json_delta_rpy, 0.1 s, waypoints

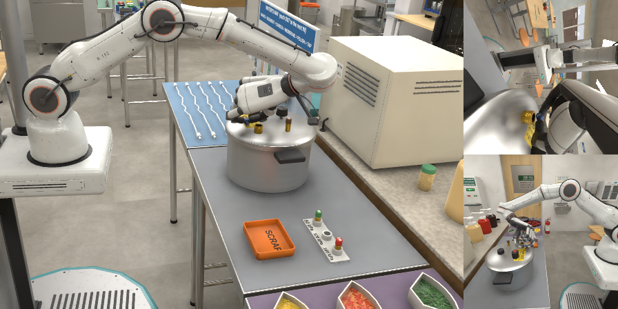R 586 58 192, -10 69 -72, -99 -10 4, 3, tips 24 48 154, 26 81 157, 9 63 95, -14 59 84, -30 58 77. Base. Camera 333 -1186 735, 15 87 -46, 99 -15 5

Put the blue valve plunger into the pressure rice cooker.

{"arm": {"position": {"x": 0.1, "y": -0.8, "z": 6.3}, "rotation": {"roll": -5.9, "pitch": -1.6, "yaw": 0.6}, "grip": 0.00, "thumb": {"thumb_x": 0.1, "thumb_y": 2.3, "thumb_z": -1.0}, "index": {"index_x": 0.2, "index_y": -2.6, "index_z": -1.2}, "middle": {"middle_x": 0.0, "middle_y": 0.1, "middle_z": 0.3}, "ring": {"ring_x": 0.0, "ring_y": 0.0, "ring_z": 1.0}, "little": {"little_x": 0.0, "little_y": -1.0, "little_z": 1.0}}, "base": {"forward": 0.0, "left": 0.1, "turn_left": 0.0}}
